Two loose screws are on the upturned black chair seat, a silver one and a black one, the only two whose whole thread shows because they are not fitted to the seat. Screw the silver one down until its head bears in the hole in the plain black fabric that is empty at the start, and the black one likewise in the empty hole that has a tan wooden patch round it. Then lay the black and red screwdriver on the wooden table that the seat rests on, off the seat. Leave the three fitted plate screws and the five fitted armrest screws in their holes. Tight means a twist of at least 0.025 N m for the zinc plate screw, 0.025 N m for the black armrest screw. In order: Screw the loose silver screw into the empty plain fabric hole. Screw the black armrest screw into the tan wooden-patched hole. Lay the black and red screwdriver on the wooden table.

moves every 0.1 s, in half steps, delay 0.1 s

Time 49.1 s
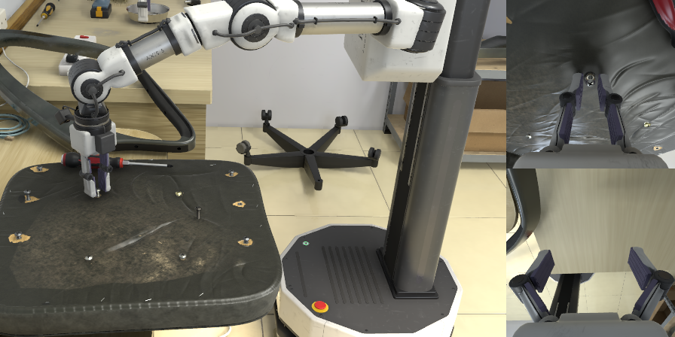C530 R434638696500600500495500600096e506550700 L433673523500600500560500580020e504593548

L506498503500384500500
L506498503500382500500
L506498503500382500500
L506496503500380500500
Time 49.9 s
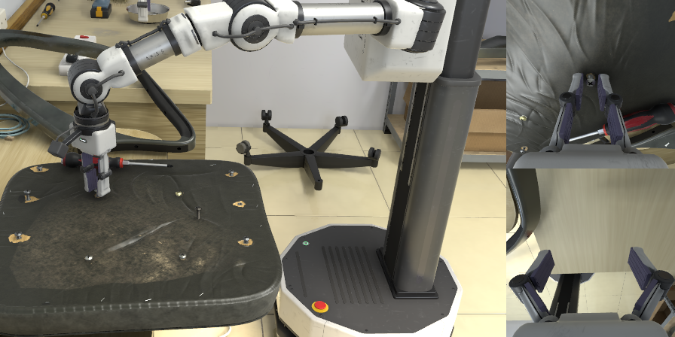C530 R434638696500600500495500600096e506550700 L433673524501600501410500543020e504594548

L504498501499382501500
L504496501499382501500
L506496503500382500500
L506496503500384500500
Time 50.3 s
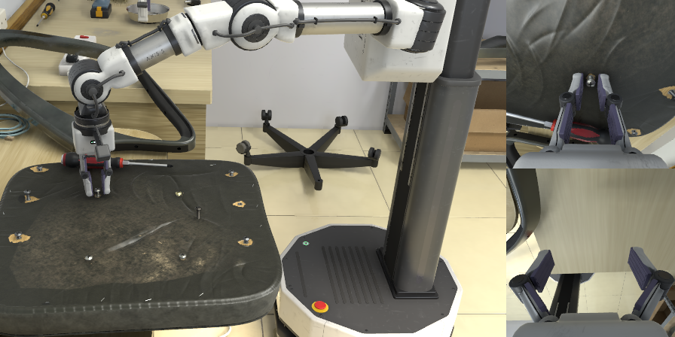C530 R434638696500600500495500600096e506550700 L433673523500600500410500456020e504593548

L504496501500384500500
L503496503499382501500
L504498504499390501500
L506498503500432500500
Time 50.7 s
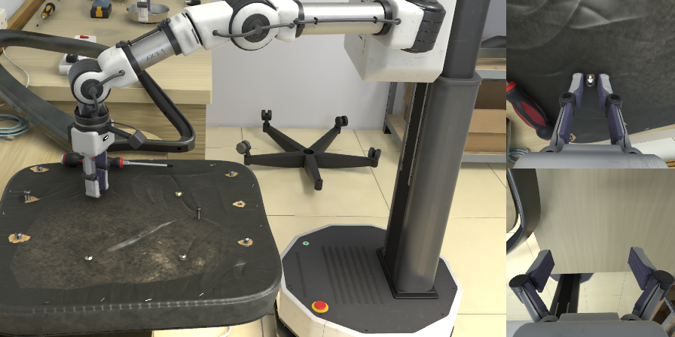C530 R434638696500600500495500600096e506550700 L433673523500600500477500403020e504593548

L504496501500474500500
hold
hold
L506498503500550500487
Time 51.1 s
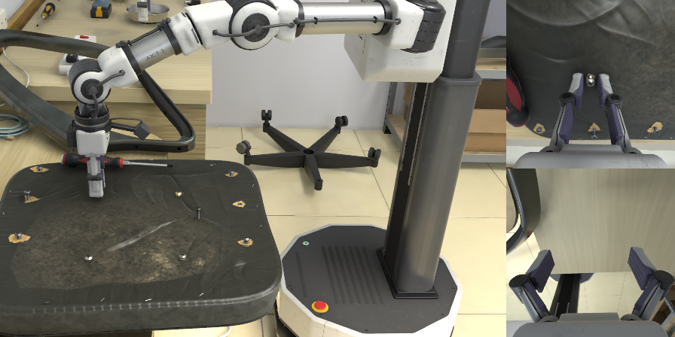C530 R434638696500600500495500600096e506550700 L433673523500600500508500400020e504593548

L506498503500600500500
L506498503500618500500
L506498503500618500500
L506498503500618500500
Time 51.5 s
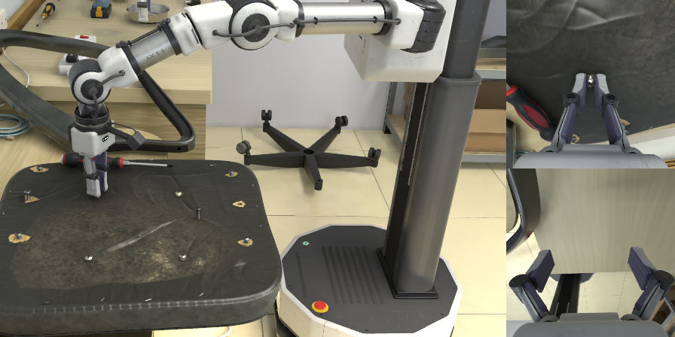C530 R434638696500600500495500600096e506550700 L433673523500600500451500413012e504593548

L506498503500618500500
L506498503500618500504
L506498503500616500500
L506498503500620500500
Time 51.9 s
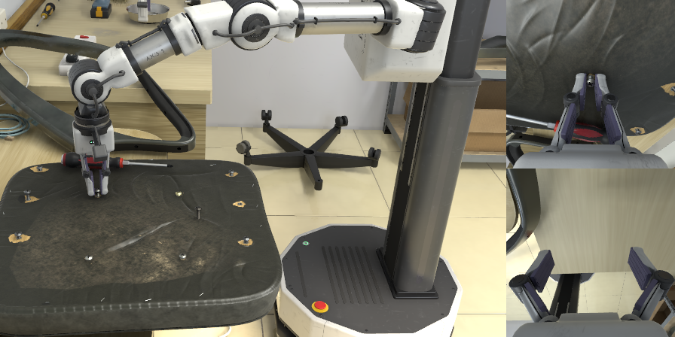C530 R434638696500600500495500600096e506550700 L433673523500600500402500482012e504593548

L506498503500620500500
L506498503500618500500
L506498503500618500500
L506498503499618499500
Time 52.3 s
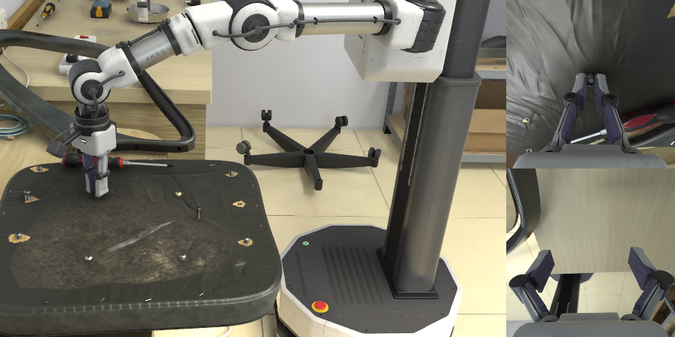C530 R434638696500600500495500600096e506550700 L433673523500600500424500565012e504593548

L506498503499620499500
L506498503500618500500
L506498503500618500500
L506498503500618500500
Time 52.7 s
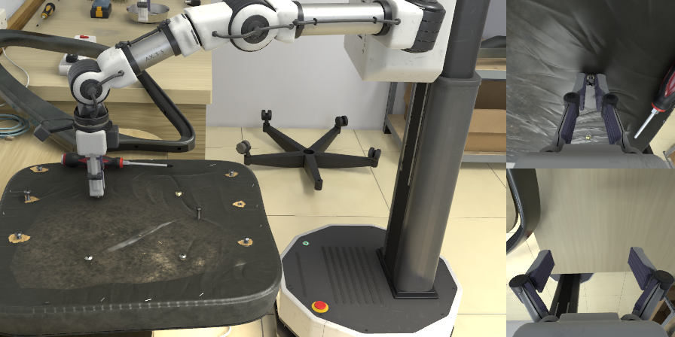C530 R434638696500600500495500600096e506550700 L433674523501600500502500600012e504594548

L506498503500616500500
L506498503500618500500
L506498503500618500500
L506498503499618501500
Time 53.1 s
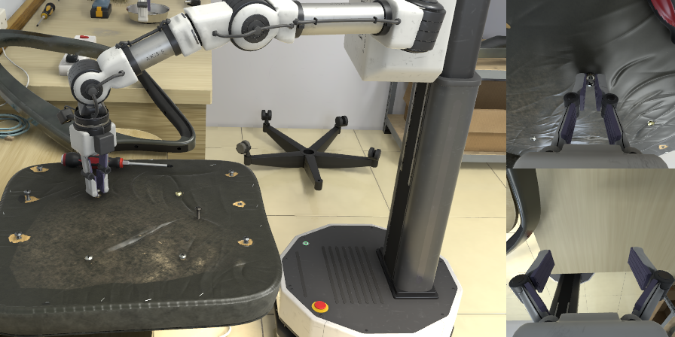C530 R434638696500600500495500600096e506550700 L433674524500600500579500561012e504593548

L506498503499618501500
L506498503500618500500
L506498503500618500500
L506498503500618500500
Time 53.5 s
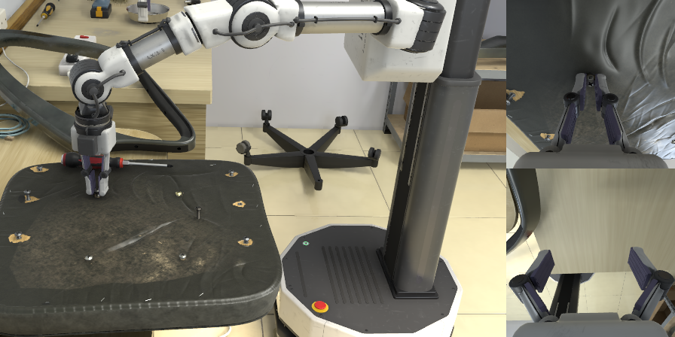C530 R434638696500600500495500600096e506550700 L433674524500600500598500478012e504592548

L506498503500610500500
L506498503500570500500
hold
L506498503500504500500
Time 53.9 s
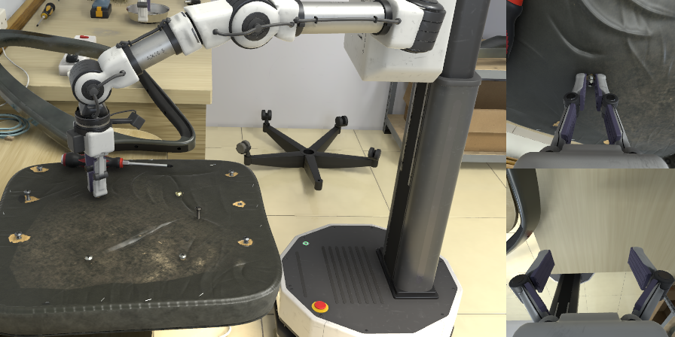C530 R434638696500600500495500600096e506550700 L433674524499600500557500418012e504592548

hold
hold
L506498503500450500510
L506498503500400500508
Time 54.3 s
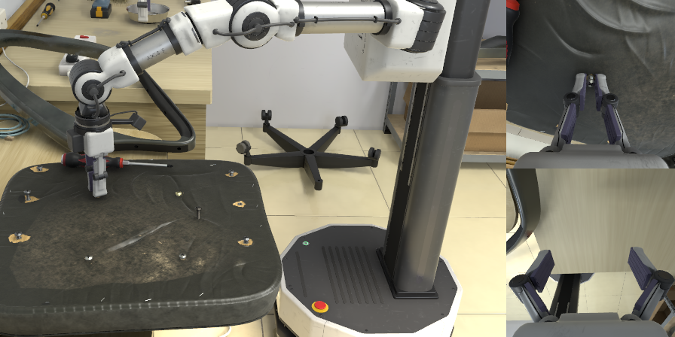C530 R434638696500600500495500600096e506550700 L433674524499600500559500419012e504592548

L504496504500382500500
L503496503500382500500
L504496501500382500500
L506498503500382500500
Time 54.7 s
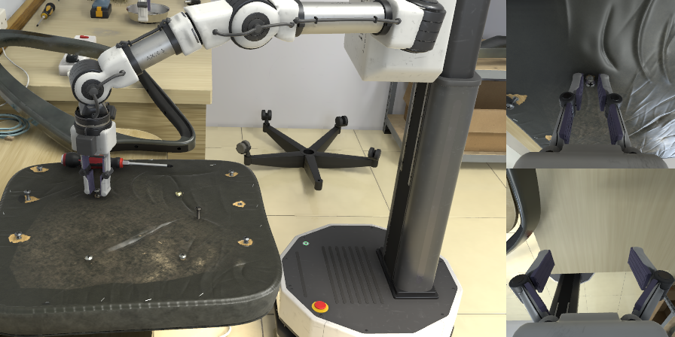C530 R434638696500600500495500600096e506550700 L433674524500600500600500493020e504592548

L506496503500382500500
L503496503500382500500
L504496501500382500500
L506498503500380500500
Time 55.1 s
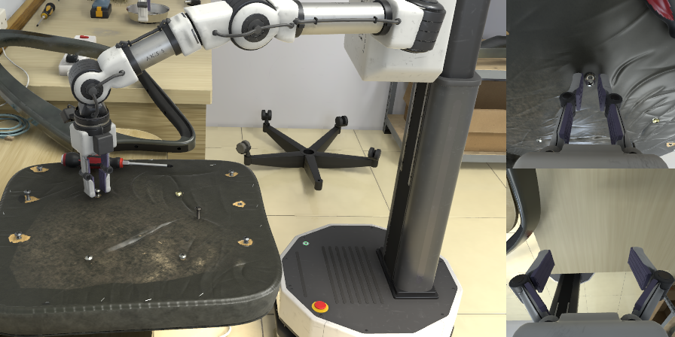C530 R434638696500600500495500600096e506550700 L433674524500600500569500573020e504593548

L506498503500380500500
L506498503500382500500
L506498503500382500500
L506496503500382500500
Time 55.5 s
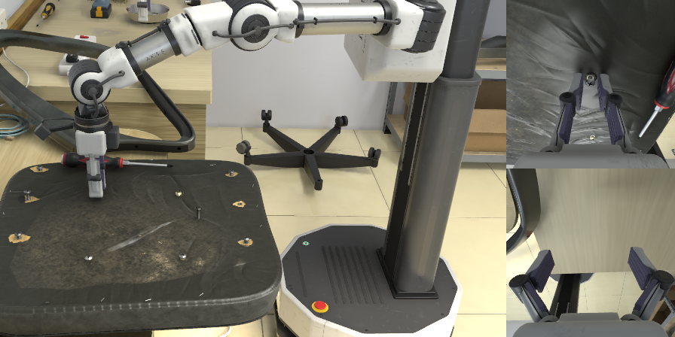C530 R434638696500600500495500600096e506550700 L433674524500600500487500599020e504593548

L506496503500380500500
L506496503500382500500
L504498501500382500500
L504498501500380500500
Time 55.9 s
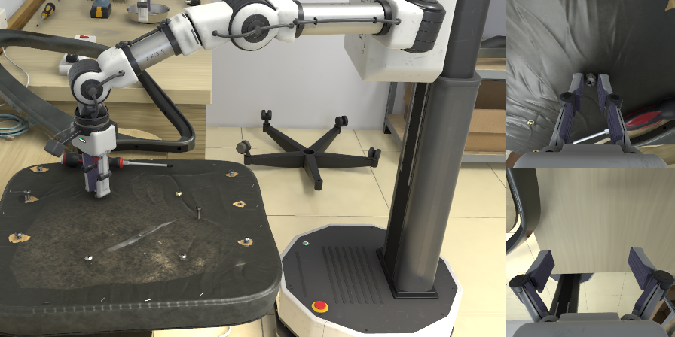C530 R434638696500600500495500600096e506550700 L433673524501600500415500553020e504593548

L506498503500382500500
L506496503499382501500
L506496503499380501500
L506496503500382500500
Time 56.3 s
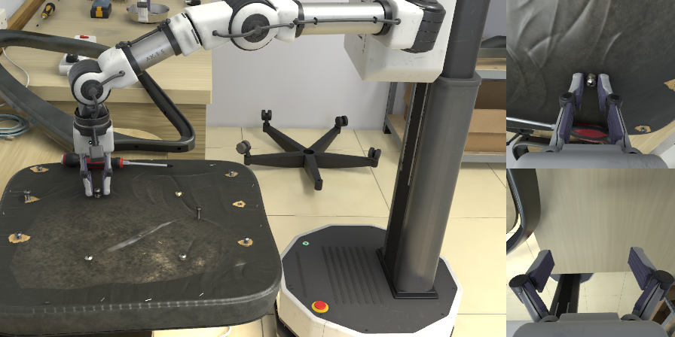C530 R434638696500600500495500600096e506550700 L433674524500600500406500467020e504593548

L503496503500382500500
L503498503500384500500
L504498501499382501500
L506498503499390501500
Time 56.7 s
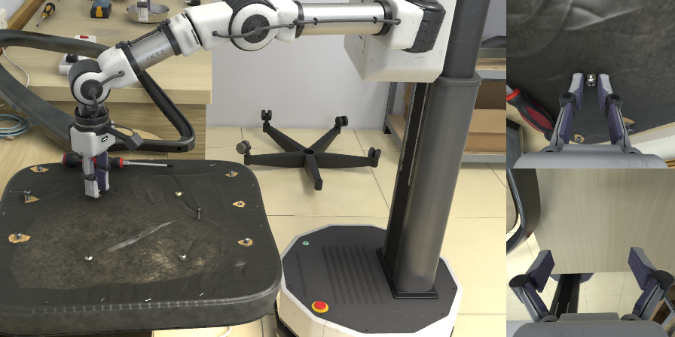C530 R433638696500600500495500600096e506550700 L433674524500600501466501406020e504593548

L506496503500432500500
L504496501500476500500
hold
hold
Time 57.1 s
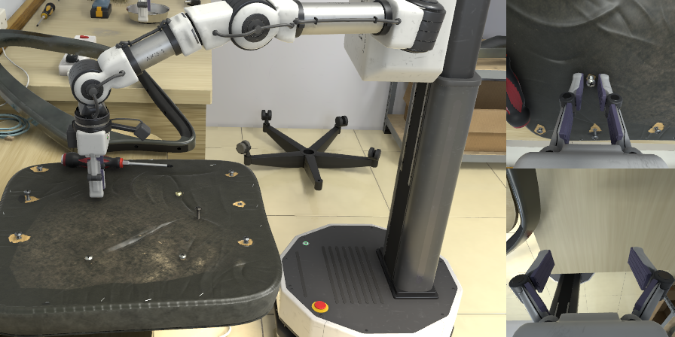C530 R434638696500600500495500600096e506550700 L433674524500600500507500400020e504593548

L504498504500548500488
L504498504500598500500
L506498503500618500500
L506496503500618500500
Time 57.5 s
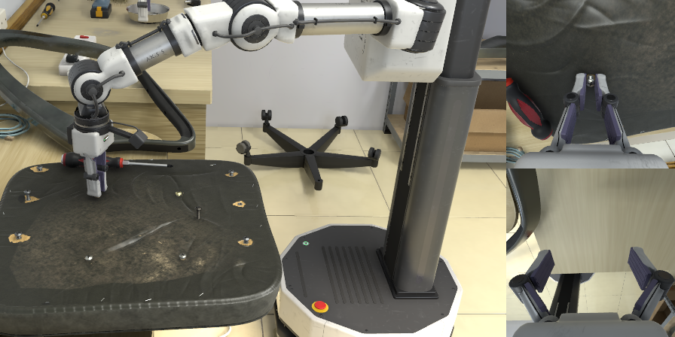C530 R434638696500600500495500600096e506550700 L433674524500600500461500408012e504593548

L506496503500618500500
L506496503500618500496
L506498503500618500500
L506498503500618500500
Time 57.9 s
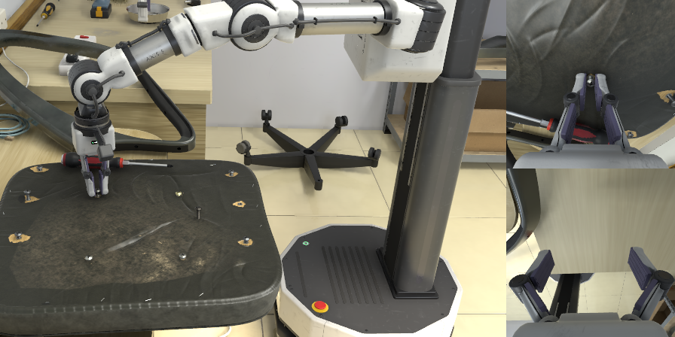C530 R434638696500600500495500600096e506550700 L433674524500600500404500471012e504593548

L506498503500618500500
L506498503500618500500
L506498503500620500500
L506496503500620500500
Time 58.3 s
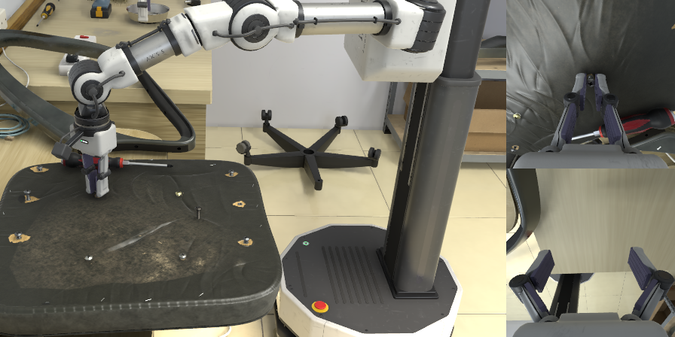C530 R434638696500600500495500600096e506550700 L433674524500600500417500556012e504593548

L506496503500618500500
L506498503500618500500
L504498504499618499500
L504498504499618499500
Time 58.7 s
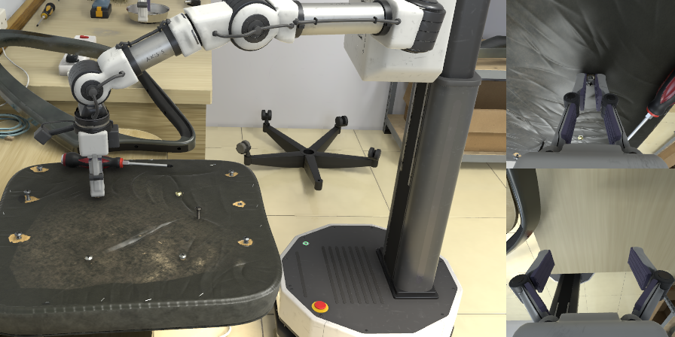C530 R434638696500600500495500600096e506550700 L433674524500600500491500600012e504593548

L504496504500618500500
L506496503500618500500
L506496503500618500500
L504498504500620500500
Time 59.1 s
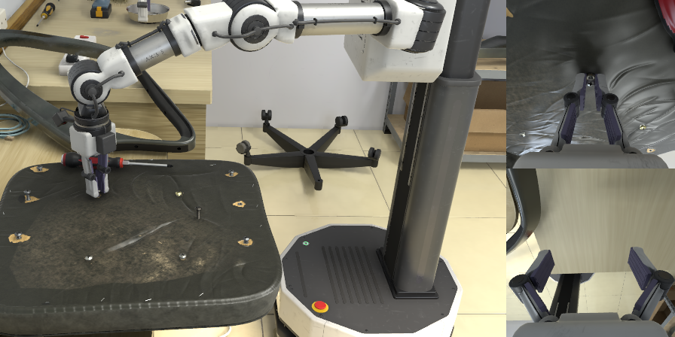C530 R433638696500600500495500600096e506550700 L433674523501600500571500570012e504594548

L504498504500620500500
L504498504500618500500
L504496504501616501500
L506496503501618501500
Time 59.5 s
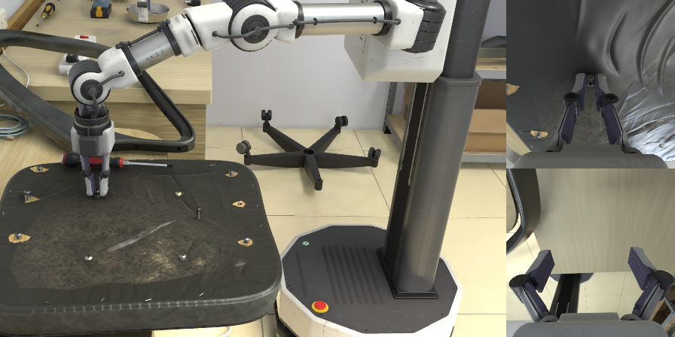C530 R434638696500600500495500600096e506550700 L433674523500600499599500489012e504594548

L506496503500620500500
L506496503499610501500
L504496504500570500500
L504496504500524500500
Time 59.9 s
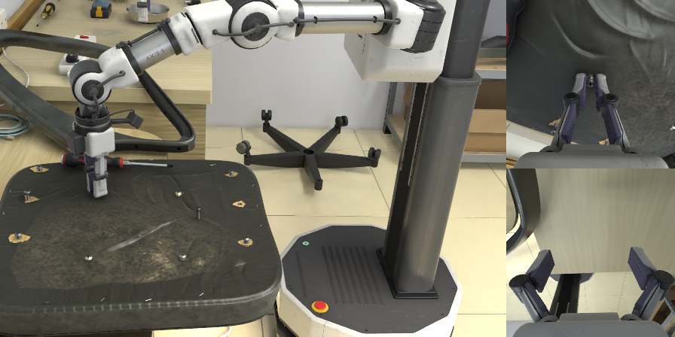C530 R434638696500600500495500600096e506550700 L433674523499600500560500420012e504592548

hold
hold
L506496503500450500510
L506496503500402500508
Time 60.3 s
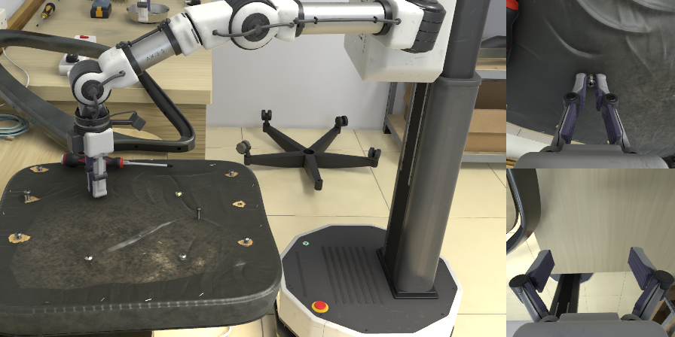C530 R434638696500600500495500600096e506550700 L433674524500600500560500420012e504593548

L506496503500384500500
L506498503500382500500
L506498503499382501500
L503498503499382501500
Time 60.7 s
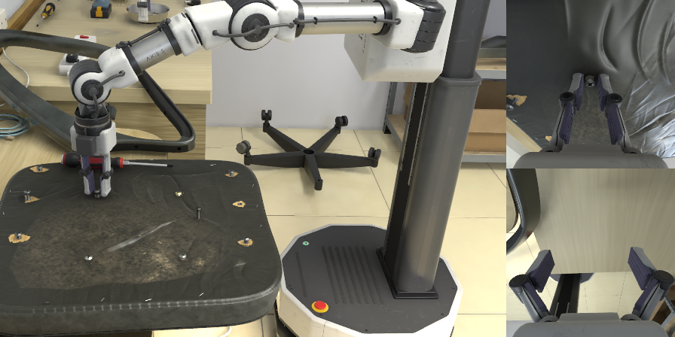C530 R434638696500600500495500600096e506550700 L433674524500600500600500493020e504593548

L503496503500382500500
L506498503500382500500
L506498503500382500500
L506496503500382500500
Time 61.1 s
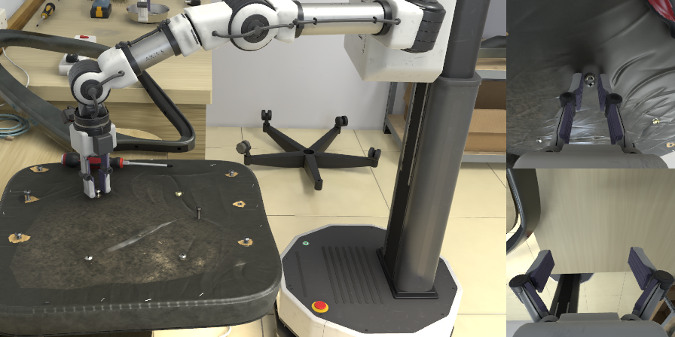C530 R433638696500600500495500600096e506550700 L433674524501600499568500573020e504593548

L506496503500384500500
L506498503500382500500
L506498503500380500500
L506498503499382501500
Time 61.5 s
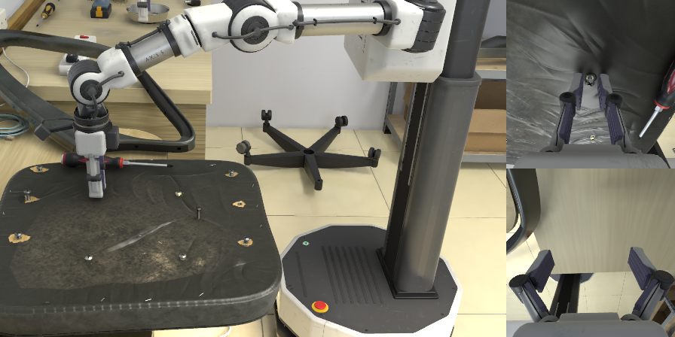C530 R434638696500600500495500600096e506550700 L433674524501600500487500599020e504594548

L506496503499382501500
L506496503500380500500
L504496501501382501500
L504498501501382501500
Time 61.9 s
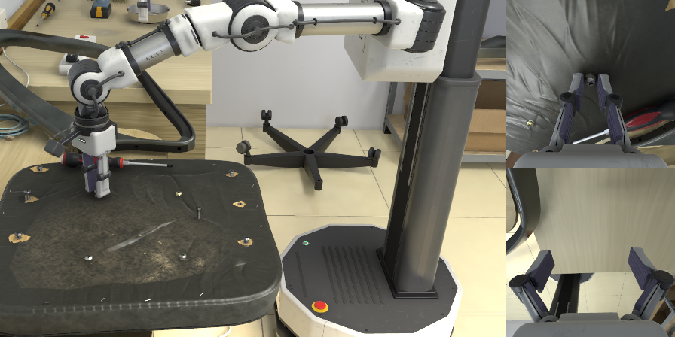C530 R434638696500600500495500600096e506550700 L433674524501600500415501552020e504594548

L506498503500382500500
L506498503500382500500
L506496503500382500500
L506496503500382500500
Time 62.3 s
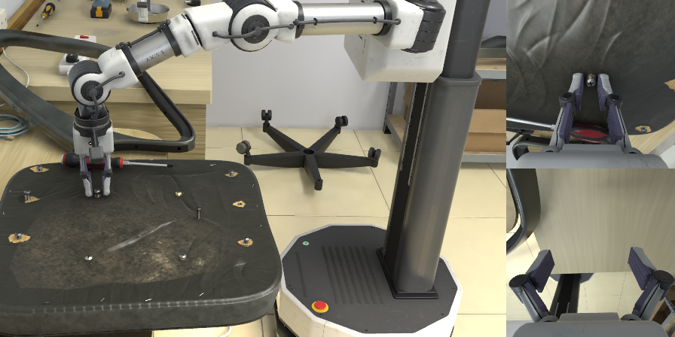C530 R434638696500600500495500600096e506550700 L433674524500600501406500467020e504594548

L504496501500382500500
L504496501499382501500
L506498503499384501500
L504498504500392500500
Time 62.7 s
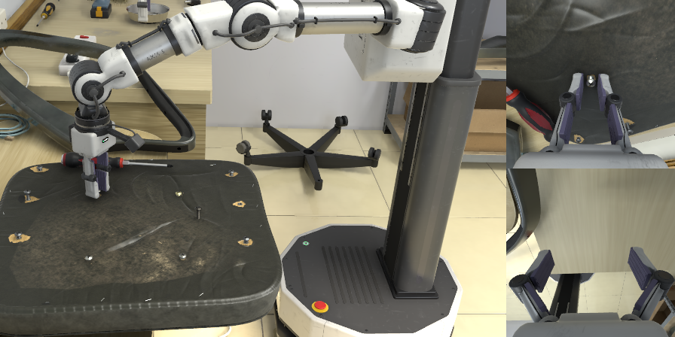C530 R434638696500600500495500600096e506550700 L433674524500600500465500406020e504593548

L503496503500430500500
hold
L504496501500496500500
hold
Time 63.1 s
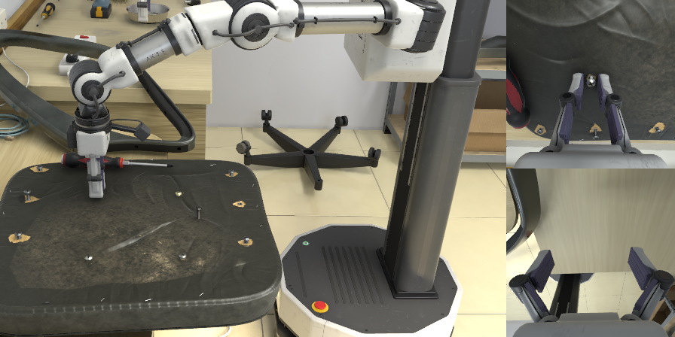C530 R433638696500600500495500600096e506550700 L433674524500600500507500400020e504593548

L506498503
hold
hold
L504496501499550501488
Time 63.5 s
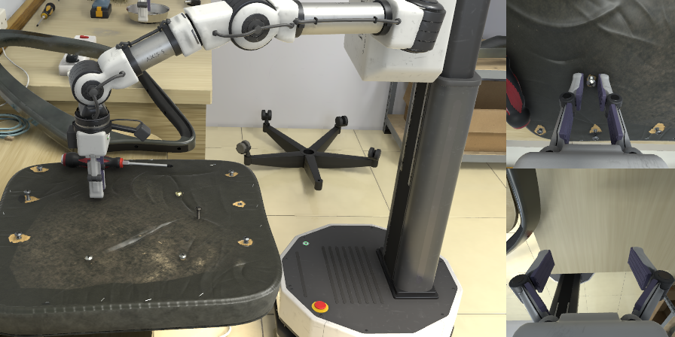C530 R434638696500600500495500600096e506550700 L433674524500600500507500400020e504593548

L506496503499598501500
L506496503500616500500
L504496504501618499500
L504496504500618500500
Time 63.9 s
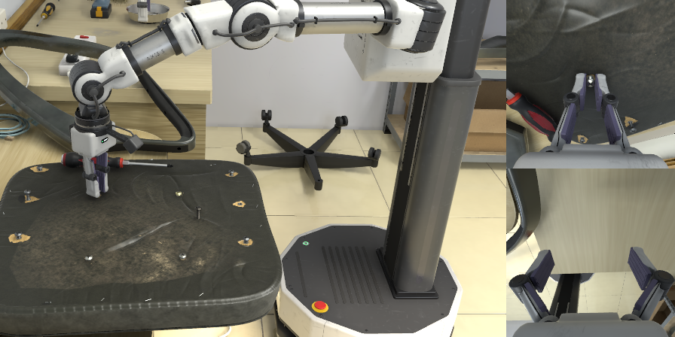C530 R433638696500600500495500600096e506550700 L433674524500600500442500419012e504592548

L506496503499618501496
L506496503500618500500
L506496503500618500500
L506496503500618500500
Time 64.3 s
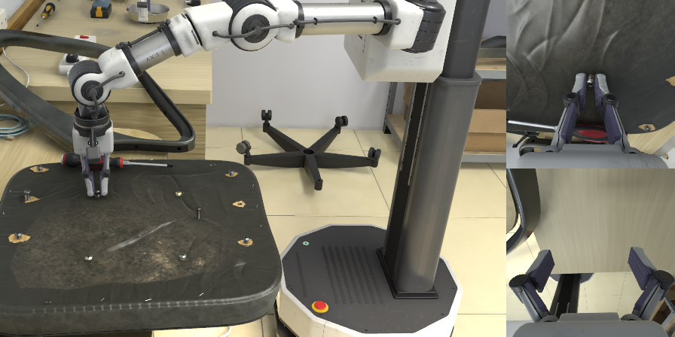C530 R433638696500600500495500600096e506550700 L433674524500600501400500494012e504593548

L506496503500618500500
L504496504500620500500
L504496504500618500500
L504496504499618501500
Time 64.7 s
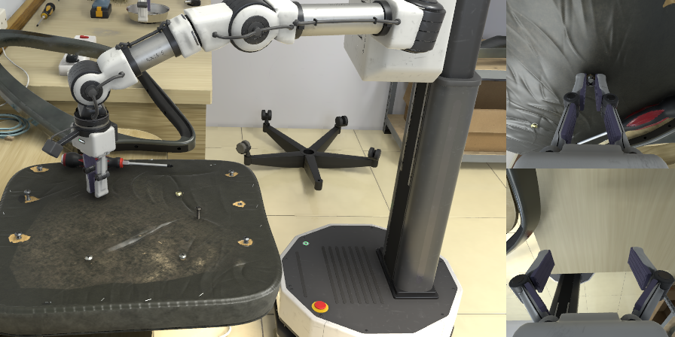C530 R434638696500600500495500600096e506550700 L433674524501600501432500574012e504594548

L506496503499618501500
L506496503500618500500
L506496503499618499500
L504496504499618501500
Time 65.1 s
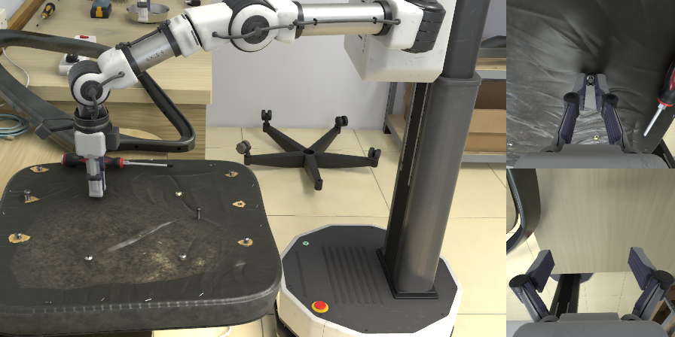C530 R433638696500600500495500600096e506550700 L433674524501600500514499599012e504594548

L504496504500618500500
L504496504500618500500
L504496504500620500500
L506496503499618501500
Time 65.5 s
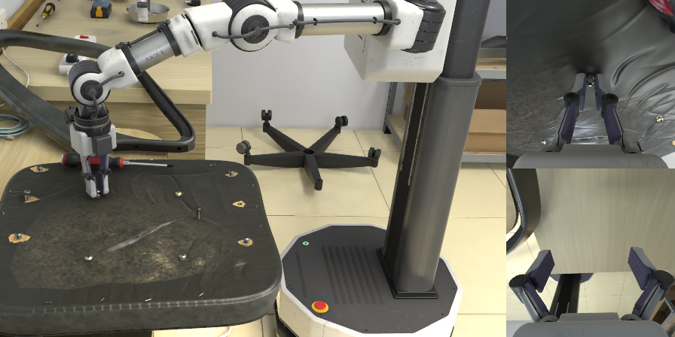C530 R434638696500600500495500600096e506550700 L433674524500600500586500551012e504594548

L506496503499616501500
L506496503500618500500
L504496504500618500500
L504496504500620500500
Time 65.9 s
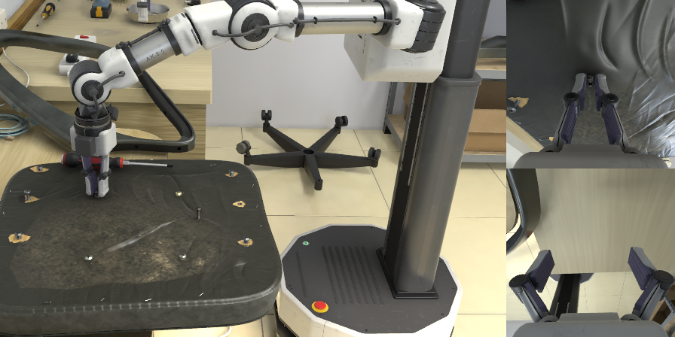C530 R433638696500600500495500600096e506550700 L433674524500600500594500467012e504593548

L504496504500610500500
L504496504500568500500
L506496503500526500500
hold
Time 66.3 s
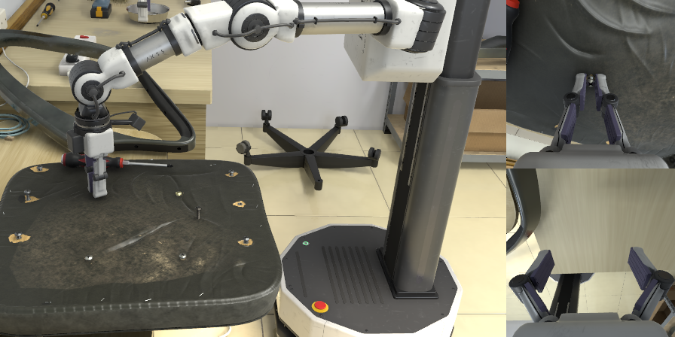C530 R434638696500600500495500600096e506550700 L433674524500600500556500417012e504593548

hold
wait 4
L506496506
hold
hold
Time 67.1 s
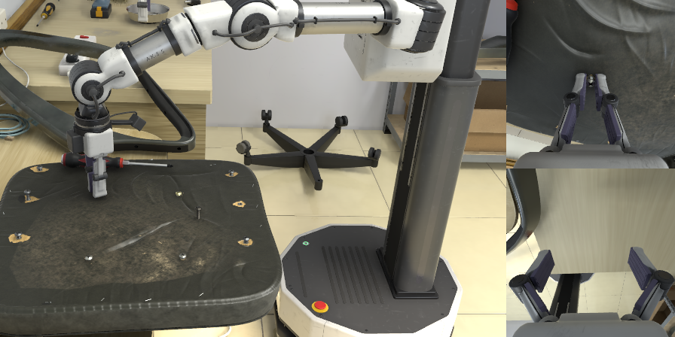C530 R433638696500600500495500600096e506550700 L433674524500600500555500417012e504593548

hold
L506496503500450500510
L506496503501402501508
L506496503501384501500
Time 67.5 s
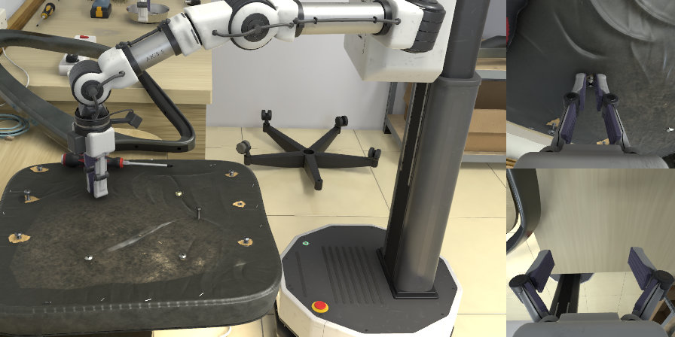C530 R434638696500600500495500600096e506550700 L433674524500600500574500433018e504593548

L506496503500380500500
L506498503500382500500
L504498504500382500500
L504496501500382500500
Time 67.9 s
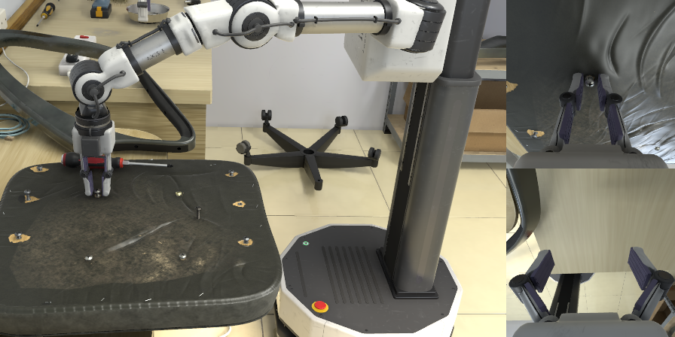C530 R434638696500600500495500600096e506550700 L433674524500600500599500515020e504592548

L504496501500382500500
L506496503500382500500
L506498503500384500500
L506498503500382500500
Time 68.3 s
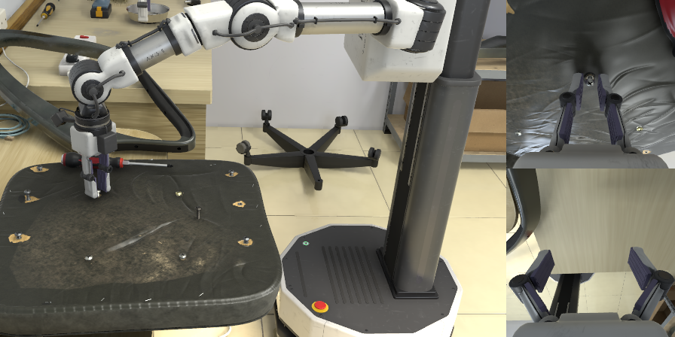C530 R434638696500600500495500600096e506550700 L433674524500600500551500586020e504593548

L506498503500382500500
L504496501500382500500
L504496501500382500500
L506498503500382500500
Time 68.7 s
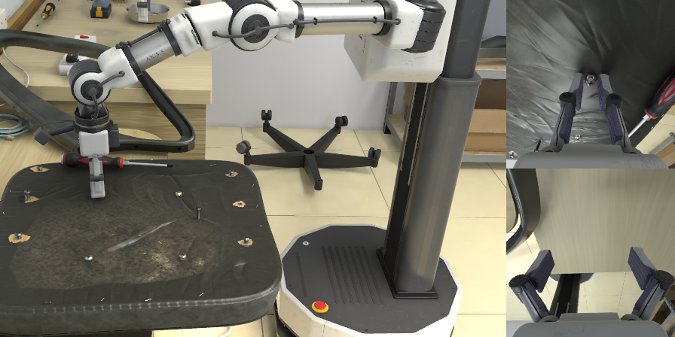C530 R434638696500600500495500600096e506550700 L433674524500600500465500594020e504593548

L506498503500382500500
L506496503500382500500
L506496503500382500500
L506498503500382500500
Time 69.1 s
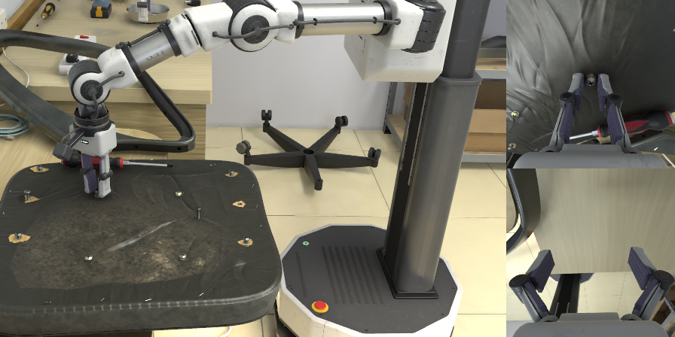C530 R434638696500600500495500600096e506550700 L433674524501600500406501533020e504594548

L506498503499382501500
L504498501499382501500
L503496503500380500500
L504496504501382501500
